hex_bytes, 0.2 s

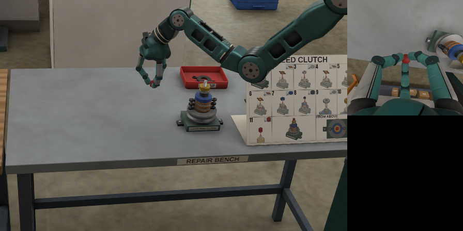R 17 904 1653, -1 100 1, 99 1 -14, 13, tips 0 -13 152, 14 8 152, -14 8 152. Base. Camera 1087, 5 53 85, 100 -9 0

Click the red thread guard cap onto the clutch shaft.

8CA9B57428027E8875FFF800800800800800800800800800800800800
